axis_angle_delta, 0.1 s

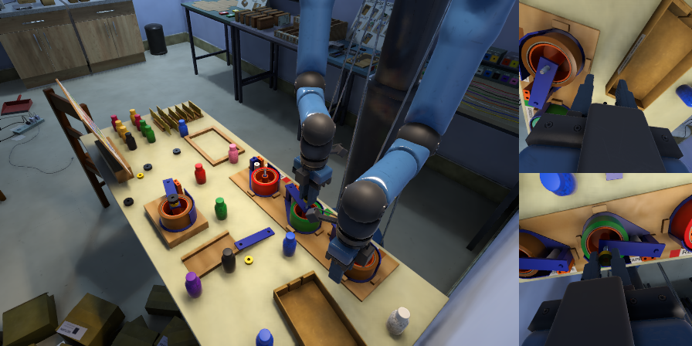R 364 89 102, 0 0 -100, 0 -100 0, 20. L 462 291 91, 0 0 -100, 99 12 0, 37. Base. Camera 828 456 694, -47 -59 -66, -78 62 0

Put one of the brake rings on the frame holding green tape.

right position: 0.0 0.0 -0.9; rotation: -0.51 0.85 0.17 0.1; gripper: 0.0
left position: 0.0 0.0 0.0
base: 0.0 0.0 0.0
